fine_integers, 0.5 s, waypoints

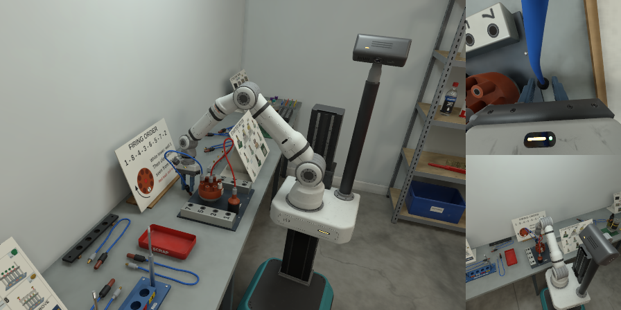R 159 -534 850, 24 12 -96, -3 -99 -13, 34. Base. Camera 1300 169 1716, -82 -35 -45, -42 91 6
15943,-53376,84998,-29888,656,-3577,3438,0,0,0

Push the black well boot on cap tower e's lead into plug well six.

15949,-53385,84958,-29891,662,-3579,0,3,0,-1
